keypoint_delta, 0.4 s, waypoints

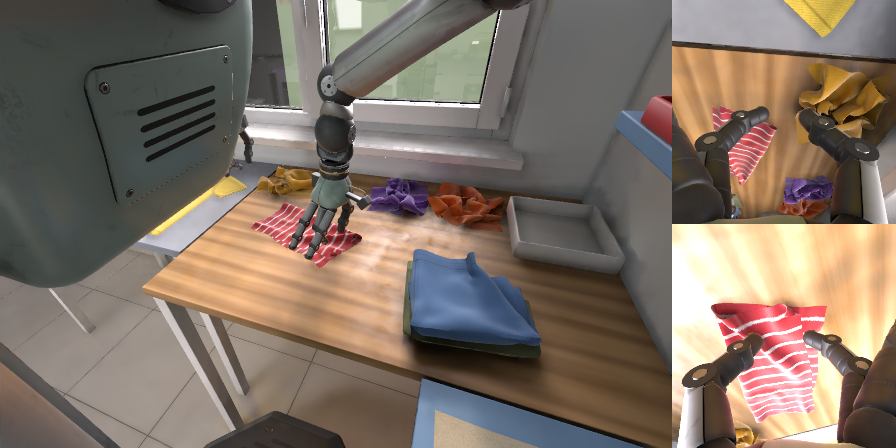R -28 421 560, -7 100 -1, -64 -6 -77, 39, tips 0 -30 145, 23 101 130, 0 27 147, -23 102 130. L -289 356 837, 10 99 -3, 35 0 94, 28, tips 0 24 145, 23 -102 129, 0 -22 146, -23 -103 129. Base. Camera 482, -3 58 82, 100 5 0

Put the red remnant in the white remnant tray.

R470476524535498484493503527t500501500i500502498m500502501r500501500 L500500500498501496502500504t500500500i500501500m500500500r500500500 B500500500
